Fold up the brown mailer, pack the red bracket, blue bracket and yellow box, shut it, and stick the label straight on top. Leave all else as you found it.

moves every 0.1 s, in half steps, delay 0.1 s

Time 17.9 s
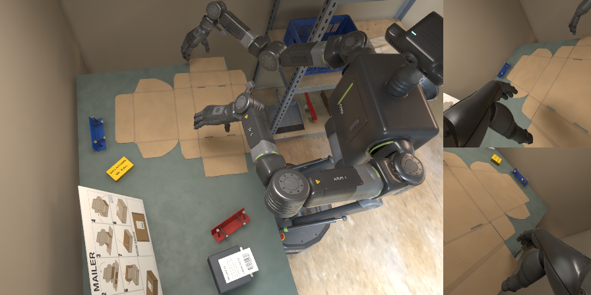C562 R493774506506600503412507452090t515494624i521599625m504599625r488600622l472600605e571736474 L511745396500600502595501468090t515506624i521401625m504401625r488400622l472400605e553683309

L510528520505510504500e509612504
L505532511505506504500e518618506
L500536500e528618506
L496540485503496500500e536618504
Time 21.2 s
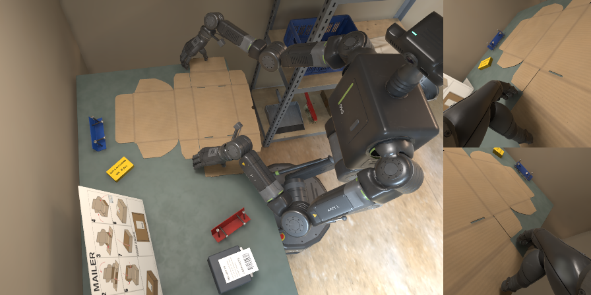C562 R491787505506600504412507452090t515494624i521599625m504599625r488600622l472600605e571736474 L511787377507600499598493481091t515506624i521401625m504401625r488400622l472400605e581749312

R501508498 L504510498
R503510500 L504512498
R504496498 L501498498
L501496498
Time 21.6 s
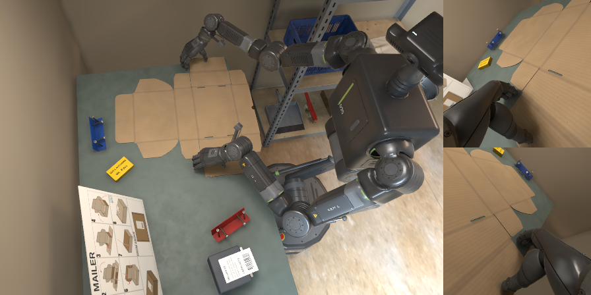C562 R491789505505600503412506452090t515494624i521599625m504599625r488600622l472600605e571736474 L511788377506600499598494481091t515506624i521401625m504401625r488400622l472400605e582749312

L501496498
hold
R501496498
hold
R504496501 L506500499
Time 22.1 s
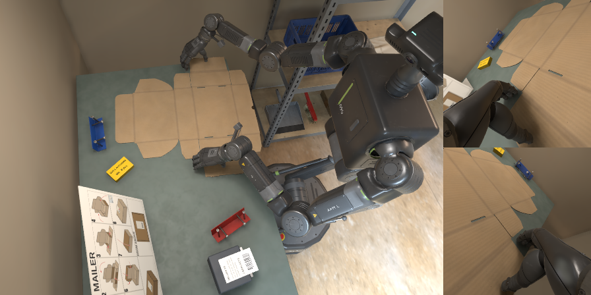C562 R491788505506600503412507452090t515494624i521599625m504599625r488600622l472600605e571736474 L511788377507600499598493481091t515506624i521401625m504401625r488400622l472400605e582749312

R514498501 L517504500
R526500499 L530506497
R536502482 L541506481
R540500465 L546506464m500503501
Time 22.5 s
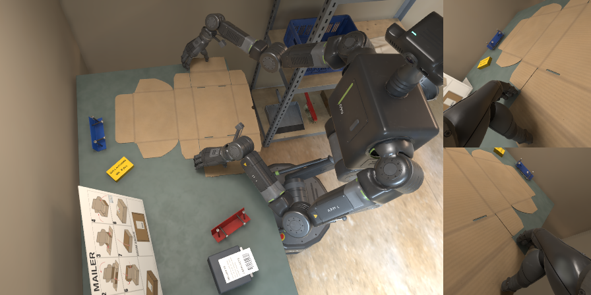C562 R493788505506600503412507452090t515494624i521599625m504600625r488600622l472600605e573738474 L513788377506600499598494481092t515506624i521401625m504398625r488400622l472400605e583750311

R543500452498498499500 L549504454m500504501
R545500449 L549504449
R544500450 L551504451i500501501m500505501
R544500450 L551506451498498496500i500502501
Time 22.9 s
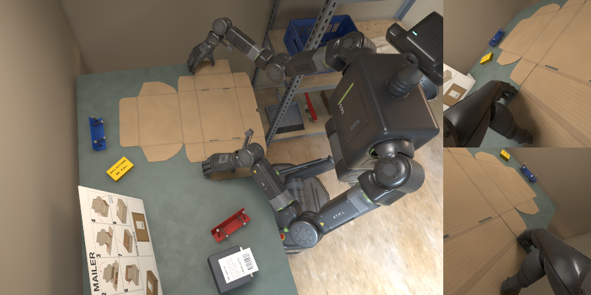C562 R501788498506600503413506452091t515494624i521600625m504599625r488600622l472600605e580748468 L521788370505600499598495480092t515506624i521400625m504399625r488400622l472400605e590752303

R543500452501498498500i501499501 L550506452m499505501
R543500452 L548506451
R539500447 L545506446
R532500449498498499500 L541506448i499503501
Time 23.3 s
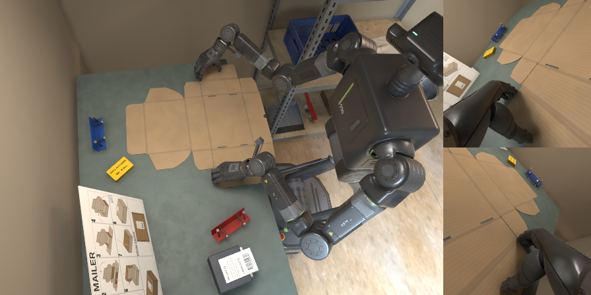C562 R509788490505600504413506451091t515494624i521600625m504599625r488600622l472600605e588756462 L530788362505600499598495481091t515506624i521400625m504400625r488400622l472400605e597753294

R526500467i501498500e519516474 L533506465
R519500487 L525506486500498497500
R513500499 L515506496i500503500
hold
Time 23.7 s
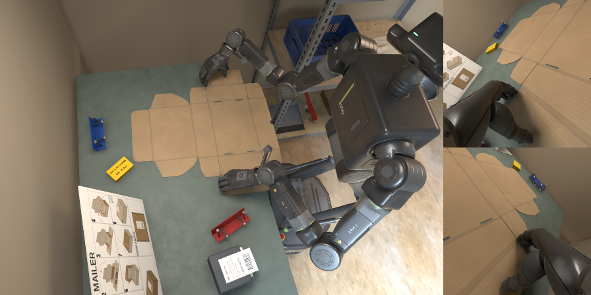C562 R515788483505600503413506451090t515494624i521599625m504599625r488600622l472600605e593760457 L536788355505600499598495482090t515506624i521400626m504401625r488400622l472400605e603752287

hold
Lm500503500
hold
R497476498i499499500 L501482498i500501500e484492498
R492438497 L496444499e467484498
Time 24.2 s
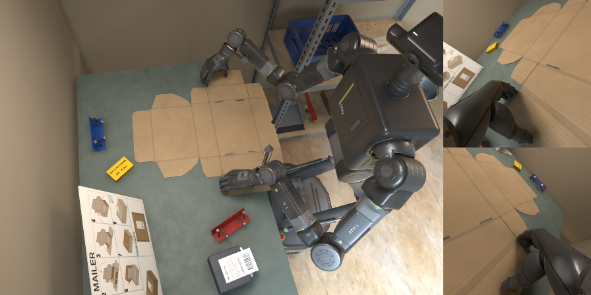C562 R515788483506600503413506451090t515494624i522599625m504599625r488600622l472600605e593760457 L537788355505600499598495482090t515506624i521402625m503401625r488400622l472400605e604752287

R491428498 L491432498500500497500i501500500m501500500
R496456499i500501500 L494456498i500498500m501498500
Lm500497500
R501498498
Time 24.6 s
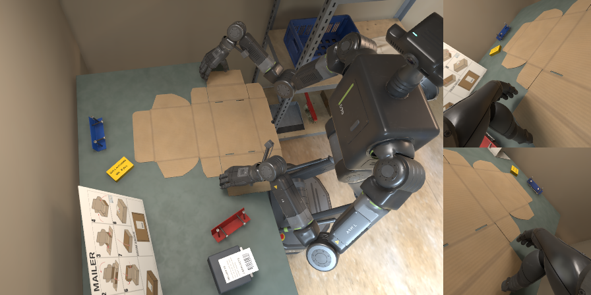C562 R514779483506600503413507451090t515494624i521599625m504599625r488600622l472600605e590758458 L536779355507600499598493482089t515506624i521402625m504403625r488400622l472400605e599750287

hold
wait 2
L498498499
R498500499
hold
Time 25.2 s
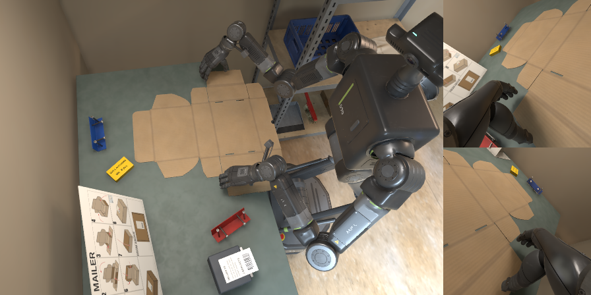C562 R514779483506600503413507451090t515494624i521599625m504599625r488600622l472600605e590758458 L536779355507600499598493482090t515506624i521401625m504401625r488400622l472400605e599750287

L500500500
hold
hold
B500501498
B500508489
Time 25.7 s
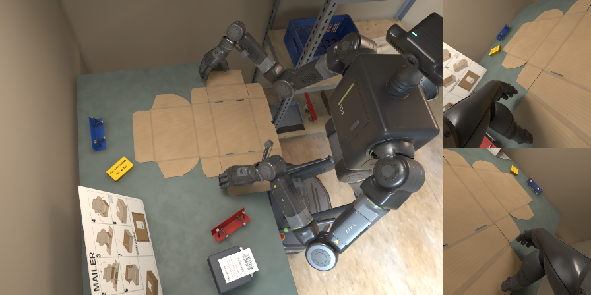C562 R514779483506600503413507451090t515494624i521599625m504599625r488600622l472600605e590758458 L536779355507600499598493482090t515506624i521401625m504401625r488400622l472400605e599750287

B499519472
L502498494 B499532453
B499541440
B499546434
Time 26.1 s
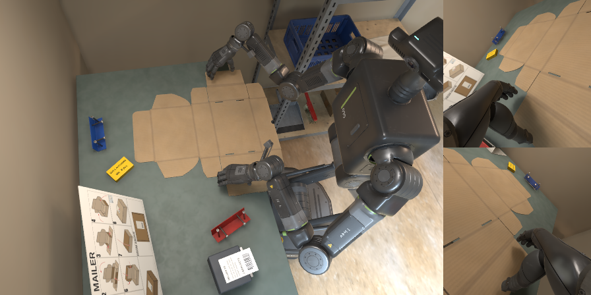C562 R522780485506600502410507457090t515494624i521599625m504599625r488600622l472600605e596758454 L534779356507600498597493475090t515506624i521401625m504401625r488400622l472400605e593750283

B499545434
B500540441
B500530456
B500516475
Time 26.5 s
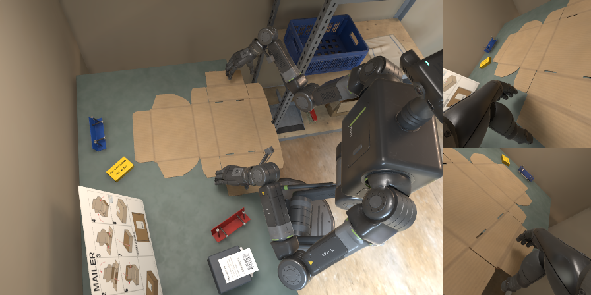C562 R545778484506600502403507475090t515494624i521599625m504599625r488600622l472600605e610758442 L532779355506600497590493457090t515506624i521401625m504401625r488400622l472400605e576750274

hold
hold
hold
hold
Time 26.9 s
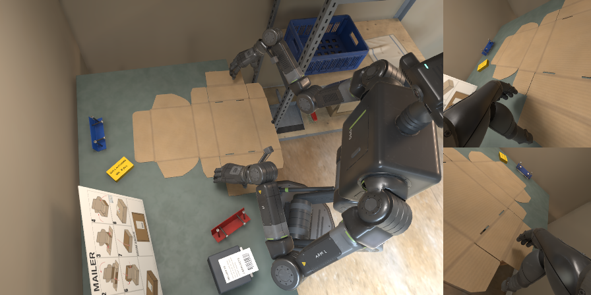C562 R548779485506600501403506478090t515494624i521599625m504599625r488600622l472600605e613758439 L531779357506600496589493454090t515506624i521401625m504401625r488400622l472400605e571750273

hold
hold
hold
hold
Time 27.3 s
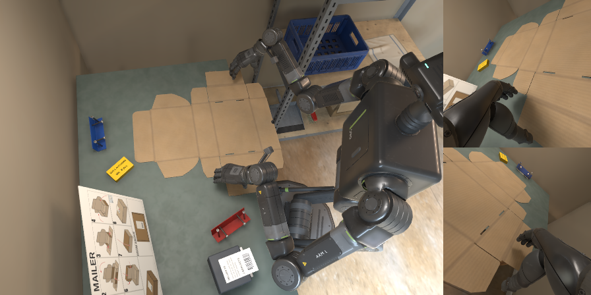C562 R547779485507600501403507478090t515494624i521599625m504599625r488600622l472600605e613758439 L531779356506600497589493454090t515506624i521401625m504401625r488400622l472400605e572750273

R502498501
hold
hold
R519494467495492511500 L492500507500512500500
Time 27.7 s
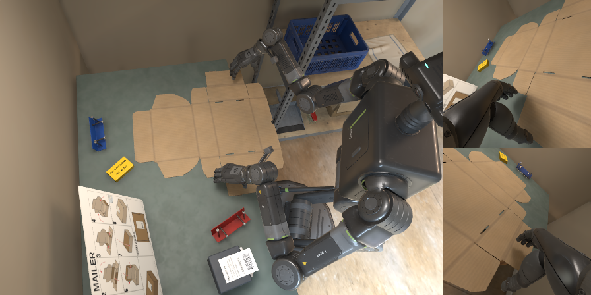C562 R548779485507600501403507478090t515494624i521599625m504599625r488600622l472600605e613758439 L531779356506600497589493454090t515506624i521401625m504401625r488400622l472400605e571750273

R536492437489484519500e558530475 L485500517500522500500
R550492418485478527500e588536475 L480500520500530500500
R550492418485478527500e597530482 L482500521500530500500
R550492418483478527500e597524479 L482500521502530501500
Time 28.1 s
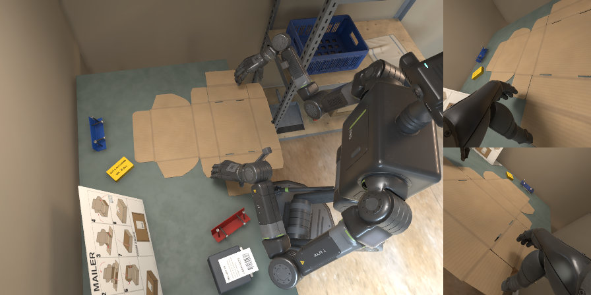C562 R554778474494600494406492468090t515494624i521599625m504599625r488600622l472600605e622762436 L528779359506600495581493442090t515506624i521401625m504401625r488400622l472400605e569748273

R549492417483478527500e599518481 L481500523503530500500
R547492415483476527500e600512482 L481500523501532498500
R547492415483476527500e590508472 L481500523500532500500
R548492418483478527500e586502471 L482500521502530501500
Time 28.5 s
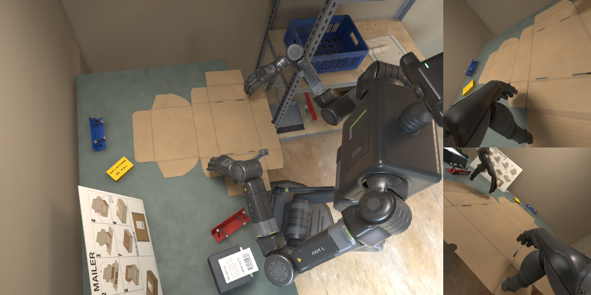C562 R563776457478596482414472456090t515494624i521599625m504599625r488600622l472600605e641766432 L525780364505600495567492426090t515506624i521401625m504401625r488400622l472400605e565745275

R548492418483478527500e587496472 L480500520502530501500
R549494417483478527500e594488480 L479500522500530500500
R545494419484478525500e586484481 L481500523500530500500
R545494422482478524500e575484476 L481500523500530500500
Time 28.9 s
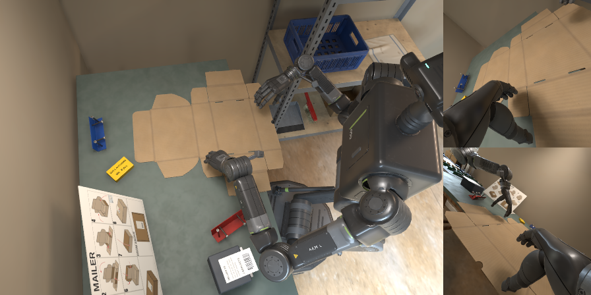C562 R572775441465588468428453449090t515494624i521599625m504599625r488600622l472600605e659766427 L521780368503600494551493414091t515506624i521401625m504401625r488400622l472400605e560742278

R545494419483478527500e572482476 L479500522500530500500
R545496419483478527500e570476482 L479500522503530500500
R543504418484478525500e570472492 L479500522503530500500
R532532429489484519500e550478489 L479502522500530500500
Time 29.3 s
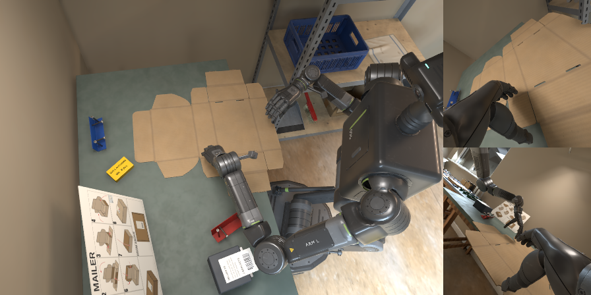C562 R580773425456576453446436446090t515494624i521599625m504599625r488600622l472600605e673762422 L517780372502600494532493405091t515506624i521401625m504401625r488400622l472400605e556740282

R518566441492490511500e533486492 L481508523500530500500
R506592455e512494494 L483524520500526500500
R497592463e496502492 L487538515500520500500
R479562475 L491536508500512500500
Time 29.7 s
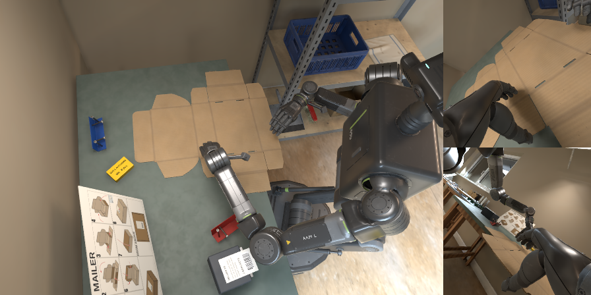C562 R584786414454571446454429446090t515494624i521599625m504599625r488600622l472600605e681758421 L513783377501600493514493401091t515506624i521401625m504401625r488400622l472400605e552738289

R460526483 L495526504
R449502492 L498518499
R450498493 L500516497
R465498494
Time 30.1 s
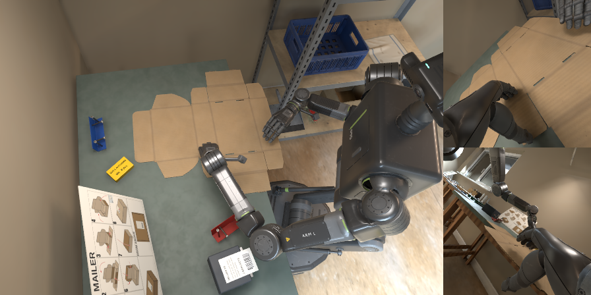C562 R577792411454571446454429446090t515494624i521599625m504599625r488600622l472600605e676761420 L512787378500600494510494401090t515506624i521401625m504402625r488400622l472400605e553738291

R484498498
hold
Lm500498501
Rt499501500
Rt499501501 Lm500497501
hold
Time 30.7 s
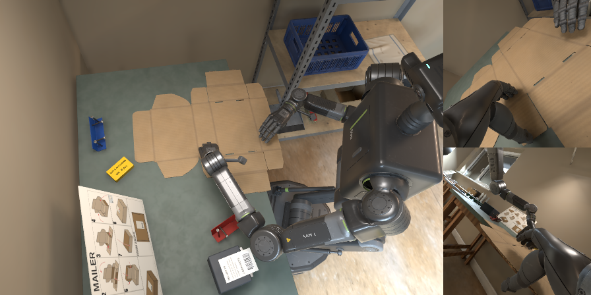C562 R574792410454571446454429446091t515494624i521599625m504599625r488600622l472600605e672762421 L512788378500600495510495401090t515506624i521401625m504402625r488400622l472400605e553739291

R494500501t499502501
hold
Rt500504500 Lm499496502
Rt499505500
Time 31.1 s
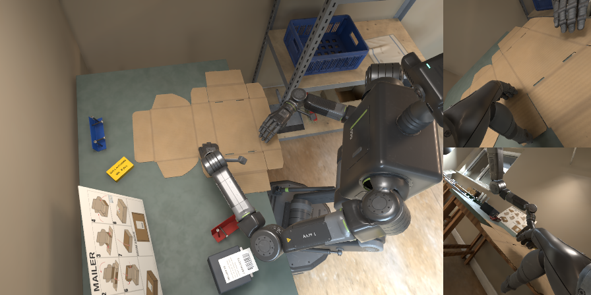C562 R574792410454571446454429446092t515492624i521599625m504599625r488600622l472600605e672762421 L512788378500600495510495401090t515506624i521401625m504402625r488400622l472400605e553739291

L501514496
hold
R497480500 Lm500495501
R499442502 Lm500495500
